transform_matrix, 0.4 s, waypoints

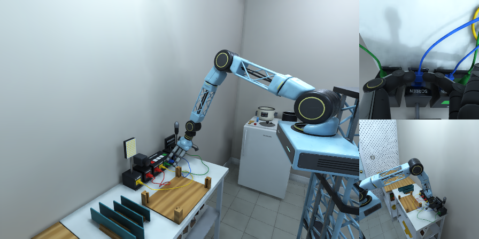R 746 -318 41, 37 -5 -93, 24 97 4, 14, tips 0 -20 157, 30 126 156, 0 17 159, -30 123 158. Camera 382 920 710, 27 -92 -28, -96 -28 1
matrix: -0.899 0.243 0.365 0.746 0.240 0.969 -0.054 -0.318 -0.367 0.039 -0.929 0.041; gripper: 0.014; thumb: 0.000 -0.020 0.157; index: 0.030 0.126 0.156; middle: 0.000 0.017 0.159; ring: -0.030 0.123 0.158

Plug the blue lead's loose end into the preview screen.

matrix: -0.899 0.242 0.365 0.750 0.239 0.970 -0.053 -0.320 -0.367 0.039 -0.929 0.042; gripper: 0.000; thumb: 0.000 0.000 0.145; middle: 0.000 -0.015 0.138; ring: -0.030 0.126 0.155
